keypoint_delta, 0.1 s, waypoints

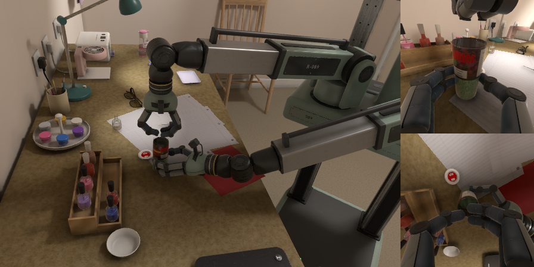R -71 527 709, 0 100 1, 99 0 12, 3, tips 0 -12 130, 12 8 131, -12 8 131. L -63 612 707, -91 22 35, 36 0 93, 39, tips 0 28 145, 12 -28 146, -12 -28 146. Camera 656, 5 58 81, 100 -8 0

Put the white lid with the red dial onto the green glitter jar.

R480490520449500493551500506t500475504i500527504m500527504 L506496498495500487505500512t500469486i500525491m500525491
